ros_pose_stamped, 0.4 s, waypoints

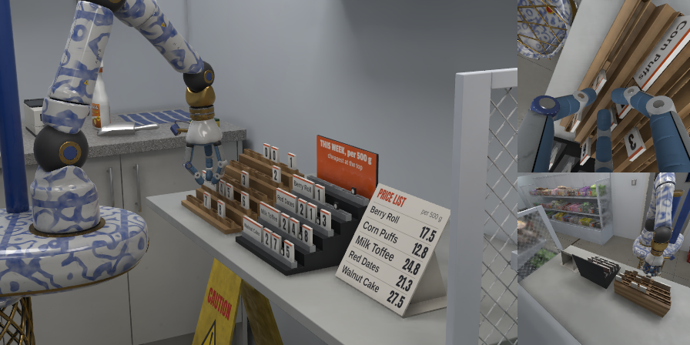R 387 209 101, 5 2 -100, 96 27 6, 21, tips 0 -19 147, 16 9 146, -16 10 147. Base. Camera 193 -1664 571, 16 96 -24, 98 -17 -2
pose: {position: {x: 0.3875, y: 0.2088, z: 0.1007}, orientation: {x: 0.603, y: 0.797, z: 0.024, w: 0.015}}
gripper: {position: 0.0214}
thumb: {thumb_x: 0.0000, thumb_y: -0.0187, thumb_z: 0.1469}
index: {index_x: 0.0161, index_y: 0.0092, index_z: 0.1464}
middle: {middle_x: -0.0162, middle_y: 0.0096, middle_z: 0.1466}
base: {forward: 0.0000, left: 0.0000, turn_left: 0.000}

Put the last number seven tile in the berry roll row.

pose: {position: {x: 0.3872, y: 0.2074, z: 0.0789}, orientation: {x: 0.600, y: 0.800, z: 0.024, w: 0.015}}
gripper: {position: 0.0201}
thumb: {thumb_x: 0.0000, thumb_y: -0.0167, thumb_z: 0.1469}
index: {index_x: 0.0153, index_y: 0.0088, index_z: 0.1464}
middle: {middle_x: -0.0152, middle_y: 0.0087, middle_z: 0.1465}
